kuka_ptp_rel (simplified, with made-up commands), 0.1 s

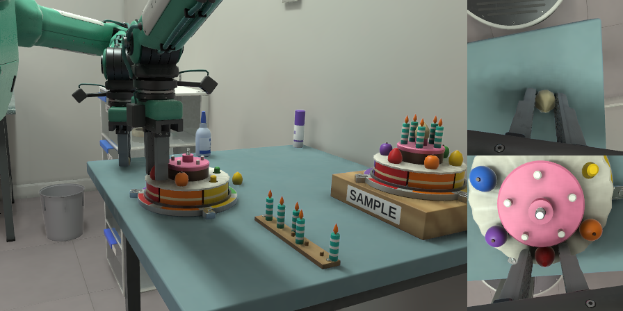R joints 107 37 -118 136 -93 68 84, 374 -133 59, 0 -1 -100, 21 -98 1, 31. L joints 82 41 -101 138 73 -83 84, 349 134 15, 0 0 -100, 25 97 0, 22. Torso joints 560. Camera 248 -854 260, 33 91 -23, 94 -34 3

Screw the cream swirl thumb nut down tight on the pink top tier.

R: PTP_REL {A1 1.09, A2 0.58, A3 0.86, A4 0.27, A5 1.49, A6 0.63, A7 -0.86}
L: PTP_REL {A1 0.24, A2 -0.32, A3 0.45, A4 -0.11, A5 0.62, A6 -0.27, A7 0.84}
L: GRIP(0.0)
